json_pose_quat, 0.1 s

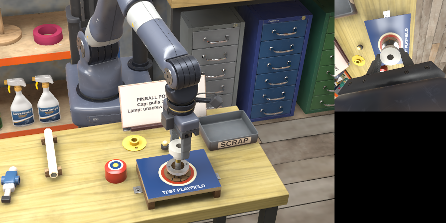R 569 147 127, -1 1 -100, 98 20 0, 52. Camera 1597 -120 1036, -78 18 -60, 21 98 2
{"arm": {"position": [0.569, 0.147, 0.127], "rotation": [0.004, -0.632, -0.775, 0.000], "gripper": 0.052}}

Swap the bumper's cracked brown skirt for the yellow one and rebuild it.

{"arm": {"position": [0.569, 0.169, 0.137], "rotation": [0.004, -0.642, -0.766, 0.000], "gripper": 0.044}}
